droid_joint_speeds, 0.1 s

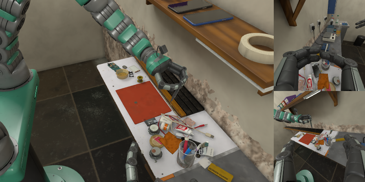R joints 37 11 24 21 27 29 -12, 542 -476 302, 59 75 -30, 69 -66 -28, 126, tips 0 -75 146, 12 74 147, -12 74 147. L joints -15 11 -1 27 -61 -17 122, 699 -197 278, 47 -84 -29, -88 -47 -6, 0, tips 0 10 129, 12 -6 130, -12 -6 130. Camera 431 -730 761, 16 74 -65, 98 -22 0

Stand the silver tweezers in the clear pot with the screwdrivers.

[0.00, 0.00, 0.00, 0.00, 0.00, 0.00, 0.00, 0.00, 0.000, 0.000, 0.000, 0.000, 0.000, 0.000, 0.000, 0.000, 0.000, -0.38, 0.18, 0.06, -0.12, 0.66, -0.05, -0.47, 1.00, 0.000, 0.000, 0.000, 0.000, 0.000, 0.000, 0.000, 0.000, 0.000]
